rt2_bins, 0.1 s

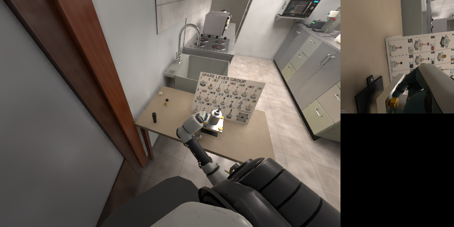R 360 -450 92, -25 -61 -75, 91 -41 3, 6, tips 11 31 124, 17 60 124, 7 44 65, -9 41 58, -21 40 52. Base. Head -29 46. Camera 84 -41 672, 58 -33 -75, -48 -88 2

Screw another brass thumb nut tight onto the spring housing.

0 129 128 128 128 128 116 255 128 128 128 128 128 128 128 128 128 128 128 128 128 128 128 128 128 128 128 128
